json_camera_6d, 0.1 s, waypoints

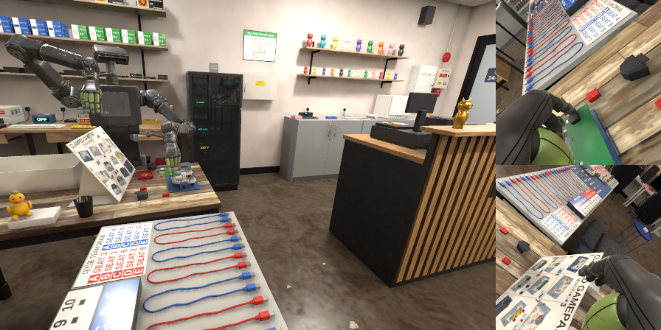R -715 -263 1105, -4 95 32, 41 31 -86, 96, tips 15 -12 123, 21 106 124, 4 106 125, -13 107 122, -28 104 102. L -393 26 1166, -4 95 32, -36 -32 88, 70, tips 15 11 123, 15 -102 125, 6 -45 63, -10 -43 56, -22 -42 51. Base. Camera 1244, 4 -95 -32
{"right": {"position": [-0.715, -0.263, 1.105], "rotation": [0.911, -0.096, 0.402, 0.411, 0.312, -0.857], "gripper": 0.096, "thumb": [0.015, -0.012, 0.123], "index": [0.021, 0.106, 0.124], "middle": [0.004, 0.106, 0.125], "ring": [-0.013, 0.107, 0.122], "little": [-0.028, 0.104, 0.102]}, "left": {"position": [-0.393, 0.026, 1.166], "rotation": [-0.933, 0.079, -0.351, -0.357, -0.315, 0.879], "gripper": 0.070, "thumb": [0.015, 0.011, 0.123], "index": [0.015, -0.102, 0.125], "middle": [0.006, -0.045, 0.063], "ring": [-0.010, -0.043, 0.056], "little": [-0.022, -0.042, 0.051]}, "base": [0.000, 0.000, 0.000]}

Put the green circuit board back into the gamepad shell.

{"right": {"position": [-0.715, -0.263, 1.105], "rotation": [0.911, -0.096, 0.402, 0.411, 0.311, -0.857], "gripper": 0.096, "thumb": [0.015, -0.012, 0.123], "index": [0.021, 0.106, 0.124], "middle": [0.004, 0.106, 0.125], "ring": [-0.013, 0.107, 0.122], "little": [-0.028, 0.104, 0.102]}, "left": {"position": [-0.364, 0.016, 1.189], "rotation": [-0.936, 0.078, -0.344, -0.351, -0.316, 0.882], "gripper": 0.055, "thumb": [0.016, -0.004, 0.127], "index": [0.016, -0.086, 0.128], "middle": [0.006, -0.045, 0.064], "ring": [-0.010, -0.044, 0.055], "little": [-0.022, -0.042, 0.051]}, "base": [0.000, 0.000, 0.000]}
